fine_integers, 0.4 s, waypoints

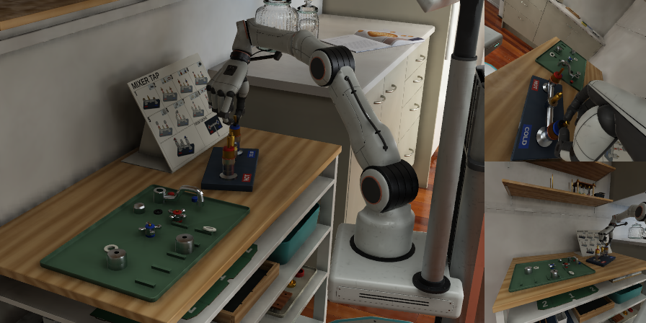R 547 -339 124, -1 0 -100, 30 95 0, 4, tips 24 47 154, 25 84 156, 9 62 97, -14 58 85, -30 57 77. Base. Camera 106 1601 857, 19 -90 -40, -98 -21 1
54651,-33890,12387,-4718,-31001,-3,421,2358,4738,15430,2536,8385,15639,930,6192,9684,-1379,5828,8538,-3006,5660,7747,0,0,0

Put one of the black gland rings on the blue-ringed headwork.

54635,-33891,11550,-4719,-31031,5,0,2418,5060,15315,2542,8132,15513,926,6208,9625,-1403,5894,8465,-2969,5708,7718,-4,9,0
